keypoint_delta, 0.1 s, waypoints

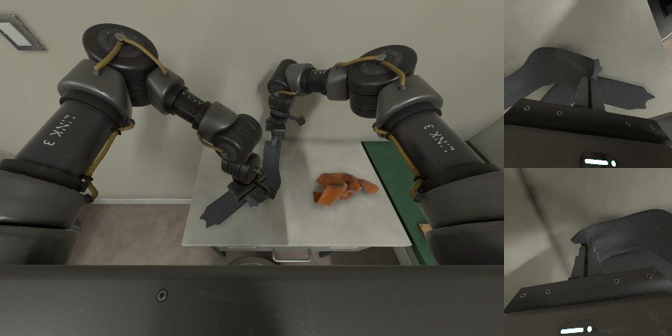R 93 533 512, -4 100 2, 4 2 -100, 3. L -4 533 263, 11 99 10, -77 15 -62, 3. Base. Head 0 55. Camera 1421, 0 82 57, 100 0 0

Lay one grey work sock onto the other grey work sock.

R471498498492499501493499510 L465500496522497519514495513 B500500500
